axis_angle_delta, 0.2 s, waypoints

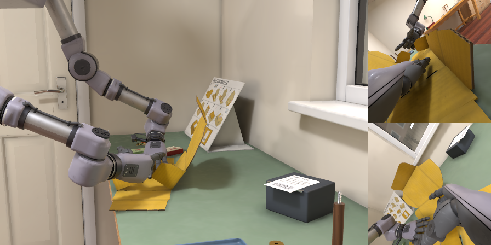R 347 -76 906, 10 99 -2, 97 -10 -24, 73, tips 15 -14 122, 26 105 125, 5 44 74, -11 40 66, -27 37 60. L 367 134 764, -1 -23 -97, 10 97 -23, 30, tips 56 -104 74, 30 -143 97, 5 -154 101, -20 -145 97, -44 -122 86. Base. Camera 366 -1242 1180, 8 98 -16, 100 -9 -1

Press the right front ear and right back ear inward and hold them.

right position: -0.1 0.1 0.0; rotation: 0.99 -0.05 -0.15 0.2; gripper: 7.1; thumb: 0.0 0.2 0.1; index: 0.0 0.1 -0.1; middle: 0.0 0.0 0.0; ring: 0.0 0.0 0.0; little: 0.0 0.0 0.0
left position: -0.3 1.0 -1.4; rotation: 0.99 0.06 0.15 5.7; gripper: 1.5; index: -0.2 1.2 1.1; middle: 0.0 2.9 2.4; ring: 0.1 0.3 0.4; little: 0.0 0.0 0.0
base: 0.0 0.0 0.0
